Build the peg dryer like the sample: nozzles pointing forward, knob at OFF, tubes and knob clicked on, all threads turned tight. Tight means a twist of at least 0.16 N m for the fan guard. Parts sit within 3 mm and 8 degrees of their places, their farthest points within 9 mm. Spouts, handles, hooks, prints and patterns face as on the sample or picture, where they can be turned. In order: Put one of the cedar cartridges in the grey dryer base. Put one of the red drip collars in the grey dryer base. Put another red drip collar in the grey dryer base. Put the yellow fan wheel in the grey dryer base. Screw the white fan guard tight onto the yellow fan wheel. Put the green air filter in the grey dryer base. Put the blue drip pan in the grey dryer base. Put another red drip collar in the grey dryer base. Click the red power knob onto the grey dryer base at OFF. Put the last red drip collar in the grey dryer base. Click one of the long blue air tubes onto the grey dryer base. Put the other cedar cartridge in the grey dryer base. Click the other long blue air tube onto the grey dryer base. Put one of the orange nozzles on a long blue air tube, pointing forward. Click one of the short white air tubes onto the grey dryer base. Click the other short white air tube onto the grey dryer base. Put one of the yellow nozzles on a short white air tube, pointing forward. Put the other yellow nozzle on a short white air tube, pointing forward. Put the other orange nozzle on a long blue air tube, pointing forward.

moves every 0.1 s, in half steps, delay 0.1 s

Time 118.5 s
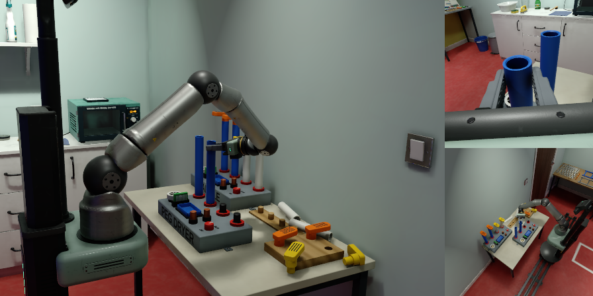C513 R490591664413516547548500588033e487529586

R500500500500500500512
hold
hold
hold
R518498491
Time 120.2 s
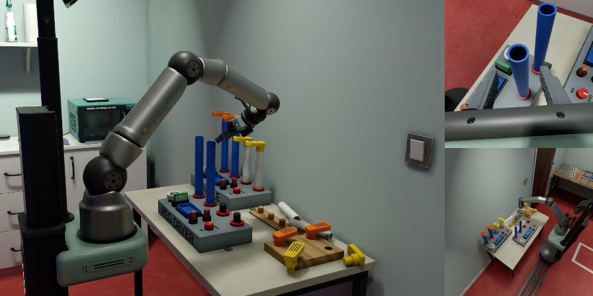C513 R500583658434566536548501588054e472514583

R482492509481500467500
R482494509482500465500
R484494510482500465500
R485494508481500467500
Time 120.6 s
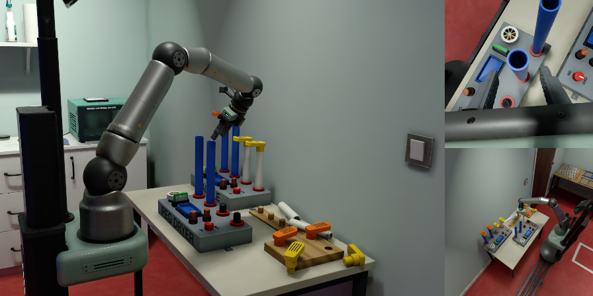C513 R496581660453584526548500588054e461508584

R484494510483500467500
R482492509483500467500
R482492509481500467500
R485494508481500467500
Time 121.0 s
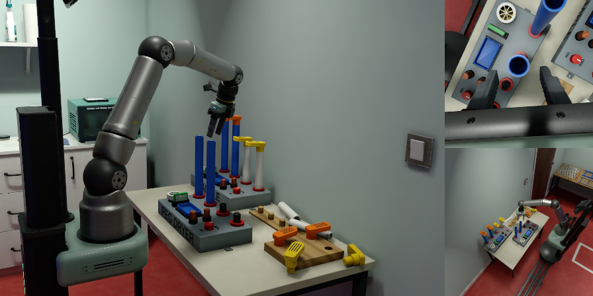C513 R493580662476596514548500588054e451505585

R485494508481500467500
R487496507485500474500
hold
R500500500499500497500
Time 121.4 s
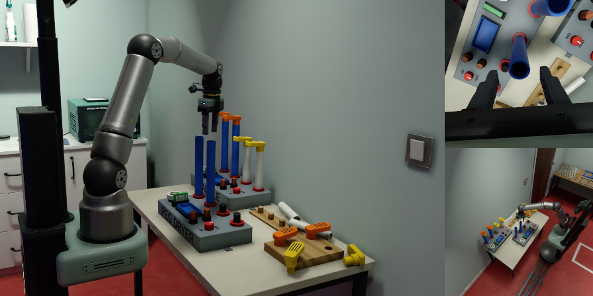C513 R489578664499600501548500588054e443504588

hold
hold
hold
R506536495
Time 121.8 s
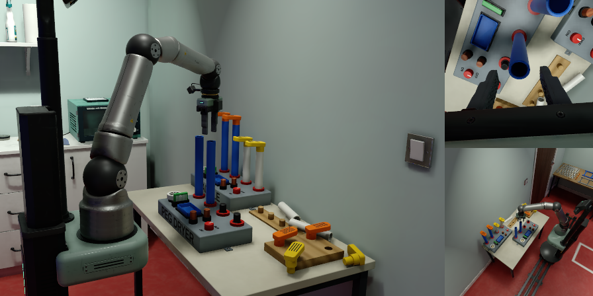C513 R489578664500600500548500588054e443504588

R513570493
R510584495
R503580499
R500574500
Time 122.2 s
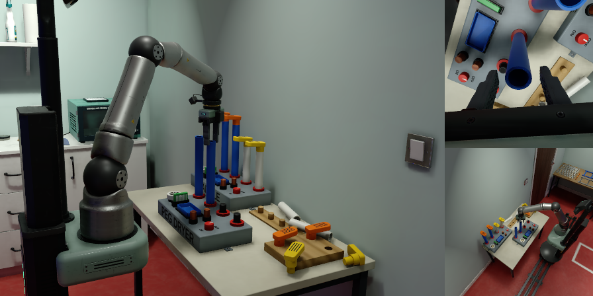C513 R491590663500600500548500588054e444505590

R500568500
R500550500
R500532500
R500516500
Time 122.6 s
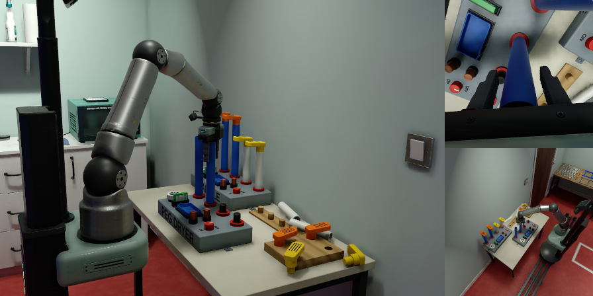C513 R491605663500600500548500588054e446508594

hold
hold
R500500500500498500468
hold
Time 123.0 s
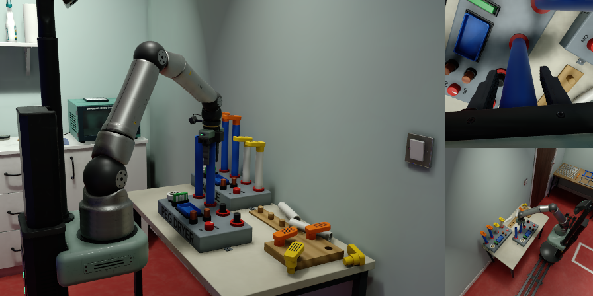C513 R491607663500600500548500588054e447509595

hold
hold
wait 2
R500514500
R500528500
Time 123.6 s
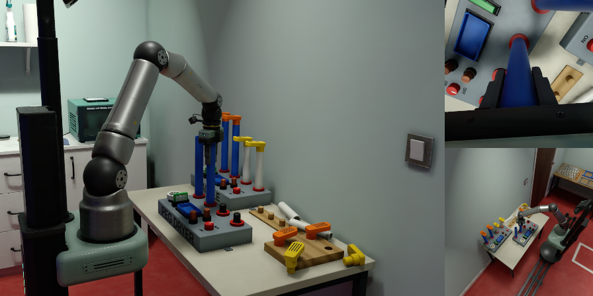C513 R491607663500600500548500588033e447509595

R500536500
R500542500
hold
R500542500
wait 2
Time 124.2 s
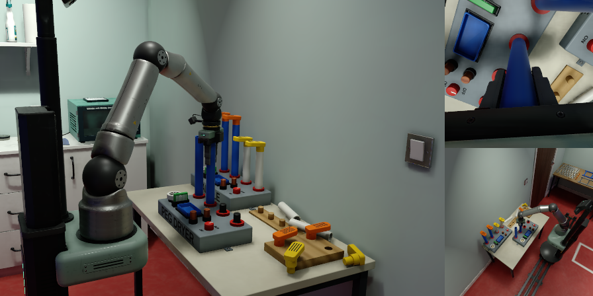C513 R491607663500600500548500588033e447509595

R500520500
R500502500
R500496500
hold
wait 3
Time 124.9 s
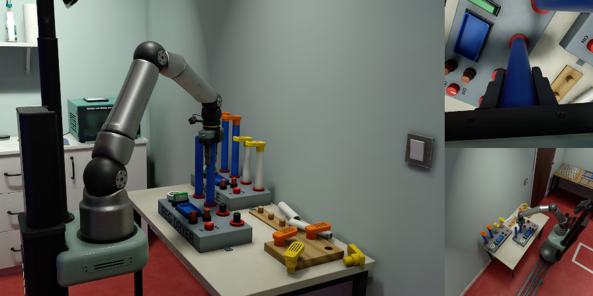C513 R491607663500600500548500588033e447509594

R500494500
R500492500
hold
hold
R500492500500500500512
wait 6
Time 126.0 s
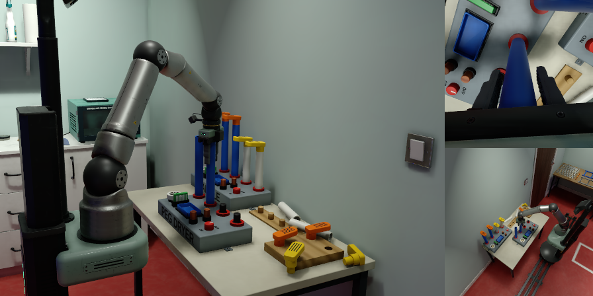C513 R491606663500600501547499588045e447508594

R500504500
R500486500
R500450500
R498418499
